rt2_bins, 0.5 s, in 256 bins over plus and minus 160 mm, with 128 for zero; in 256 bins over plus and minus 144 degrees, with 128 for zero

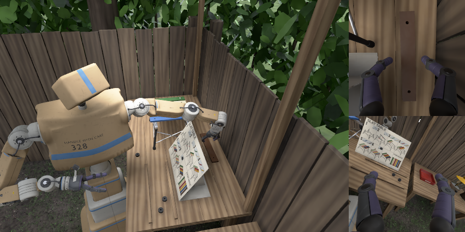R 274 2 292, 23 95 -22, 91 -13 39, 126, tips 0 -74 146, 0 74 147. L 61 761 77, -39 10 -91, 25 97 0, 64, tips 0 41 146, 0 -40 146. Base. Camera 980 22 1151, -72 35 -60, 44 90 1

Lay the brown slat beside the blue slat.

0 128 128 128 128 128 128 0 128 128 128 128 128 128 130 130 113 128 128 128 125 128 128 128 128 128 128 128 128 128
